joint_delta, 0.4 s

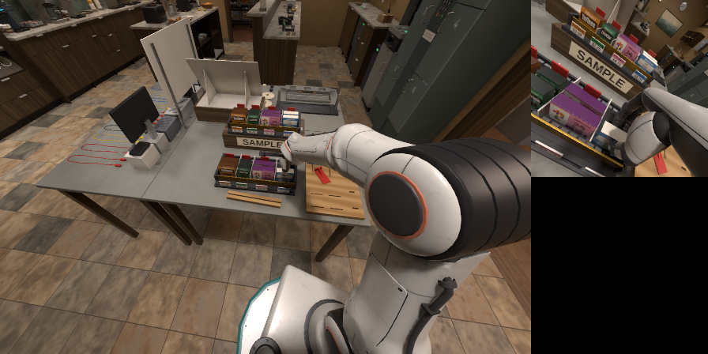R joints -36 15 115 -44 22 49, 560 334 75, -1 1 -100, 96 26 -1, 23, tips 21 43 177, 34 86 179, 9 88 177, -15 61 80, -31 59 72. Torso joints 447. Base. Camera 11 189 712, 58 26 -77, 41 -91 0

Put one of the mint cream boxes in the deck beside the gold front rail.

R500500500500501499506t500497500i500504500m500504500r500500500l501500501
